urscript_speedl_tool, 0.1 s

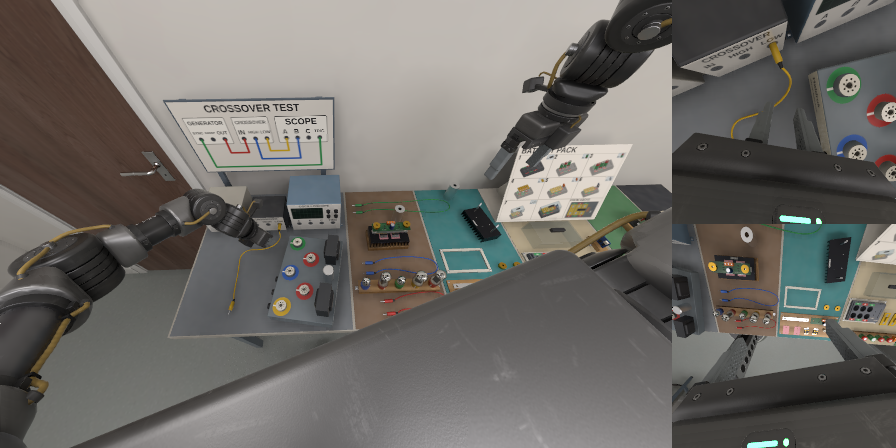R 394 336 390, 0 100 0, 94 0 34, 110. L -242 679 406, 18 94 28, 84 0 -55, 29. Base. Camera 1620, 0 82 57, 100 0 0

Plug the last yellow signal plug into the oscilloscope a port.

speedl(in_tool([0.000, 0.000, 0.000, 0.00, 0.00, 0.00]), a=5) # right
rq_move(0) # right
speedl(in_tool([-0.121, 0.048, -0.048, -0.48, 0.04, 1.29]), a=5) # left
rq_move(187) # left
set_base([0.000, 0.000, 0.00])
